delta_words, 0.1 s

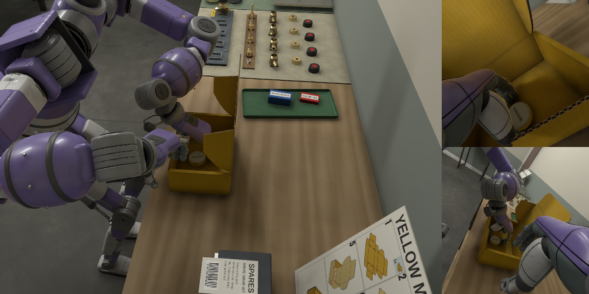R -116 612 542, 7 98 16, 39 -18 90, 62, tips 15 9 124, 21 86 125, 4 85 125, -13 86 121. L -59 793 748, 0 100 0, -100 0 6, 65, tips 15 -7 124, 24 -86 125, 6 -87 125, -10 -40 65. Base. Camera 813, 1 71 70, 100 -1 0

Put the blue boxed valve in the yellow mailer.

R open 1t500500500m501501500r500500500 L up 2t499500500i500500500m500500500r500500501 B500500500
